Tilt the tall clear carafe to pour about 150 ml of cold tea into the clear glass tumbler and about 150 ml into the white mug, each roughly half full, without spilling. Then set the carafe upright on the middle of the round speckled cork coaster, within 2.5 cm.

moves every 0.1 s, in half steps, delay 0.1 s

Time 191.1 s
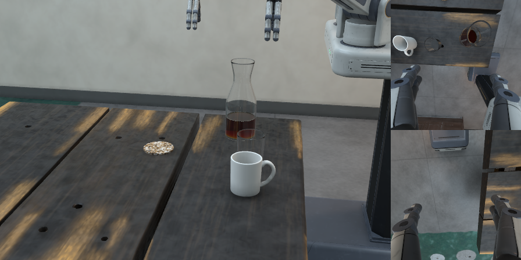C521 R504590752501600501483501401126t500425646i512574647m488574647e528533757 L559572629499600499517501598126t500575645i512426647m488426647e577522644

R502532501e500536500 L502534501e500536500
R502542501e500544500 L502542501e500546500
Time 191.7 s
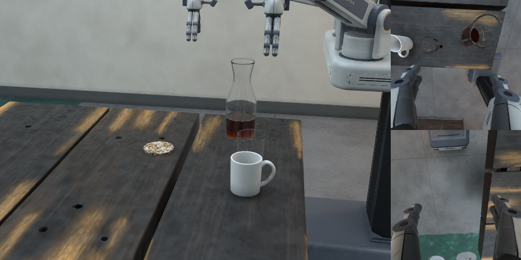C521 R504601752501600501483501401126t500425646i512574647m488574647e528544756 L559583629499600500517501598126t500575645i512426647m488426647e577533644

hold
hold
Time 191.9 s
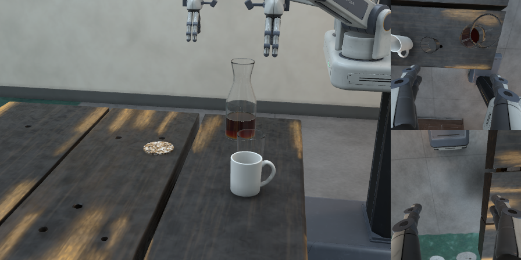C521 R504601752501600501483501401126t500425646i512574647m488574647e528544756 L559583629499600499517501598126t500575645i512426647m488426647e577533644

hold
L508500495504504505500
L513502487508508510500
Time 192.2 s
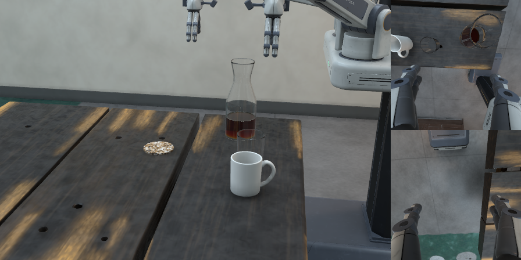C521 R504601752501600501483501401126t500425646i512574647m488574647e528544756 L559583629499600499517501598126t500575645i512426647m488426647e577533644

L519510476512510514500
L522516471517514518500
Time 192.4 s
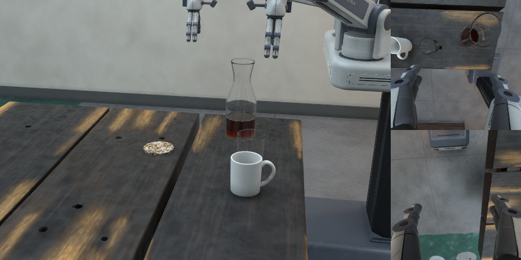C521 R504601752501600501483501401126t500425646i512574647m488574647e528544756 L560584627494600504521498598126t500575645i512426647m488426647e582534639

L525524471522516522500
L524528472522518525500
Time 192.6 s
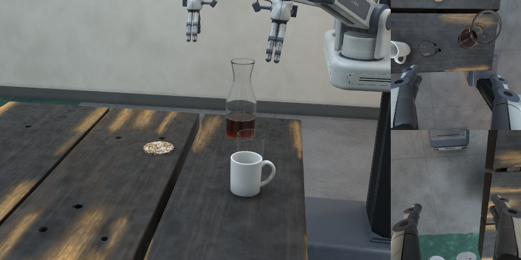C521 R504601752501600500483501401126t500425646i512574647m488574647e528544757 L562586625490599509525494597126t500575645i512426647m488426647e584535636

L521530477519518526500
L518532483519516526500
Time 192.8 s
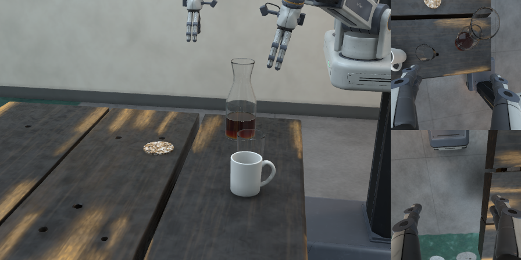C521 R504601752501600500483501401126t500425646i512574647m488574647e528544757 L564589622482597518532488594126t500575645i512426647m488426647e590539629

L513532489518516527500
L509534494517516529500
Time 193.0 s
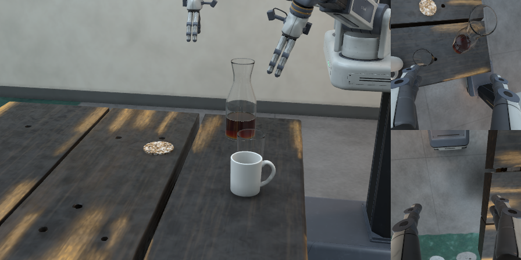C521 R504601752501600500483501401126t500425646i512574647m488574647e528544757 L566592620474593527540485591126t500575645i512426647m488426647e595544624

L504534500517516529500
L499532506517516529500
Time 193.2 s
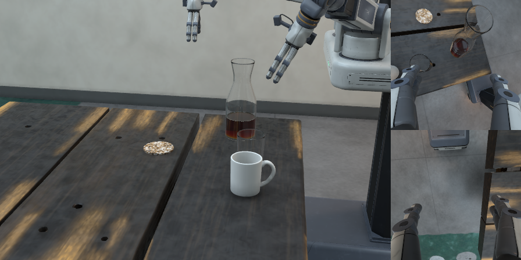C521 R504601752501600501483501401126t500425646i512574647m488574647e528544757 L566596619466587535547484587126t500575645i512426647m488426647e599549619

L496532511515516530500
L493532515514514532500
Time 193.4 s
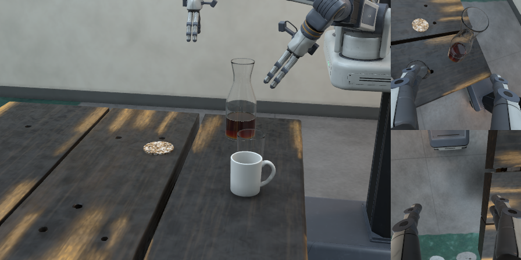C521 R504601752501600501483501401126t500425646i512574647m488574647e528544757 L566600620459581543554483583126t500575645i512426647m488426647e602555616

L491532518515512533500
L488532521515512533500
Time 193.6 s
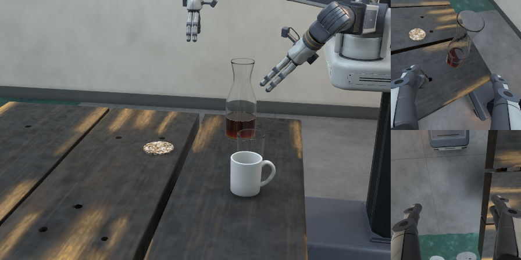C521 R504601752501600501483501401126t500425646i512574647m488574647e528544756 L565603622453573549560486579126t500575645i512426647m488426647e604562614

L486532524514512532500
L486532527514510532500
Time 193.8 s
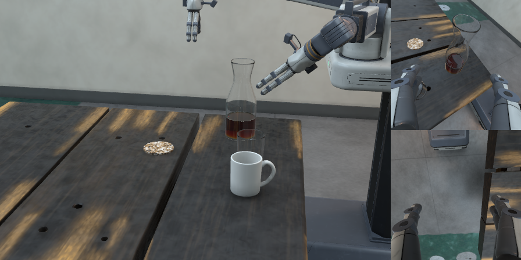C521 R504601752501600501483501401126t500425646i512574647m488574647e528544757 L563607624447564555565489575126t500575645i512426647m488426647e606569613

L487530525514508532500
L488526523513504529500
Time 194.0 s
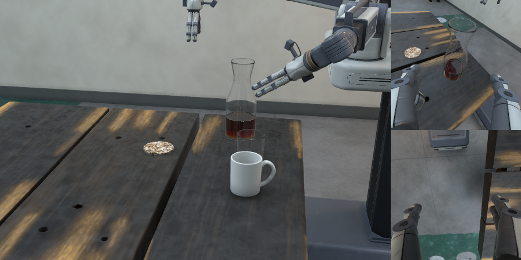C521 R504601752501600501483501401126t500425646i512574647m488574647e528544757 L561610627442555561569493572126t500575645i512426647m488426647e607577613

L492520521512502523500
L495514516509502517500
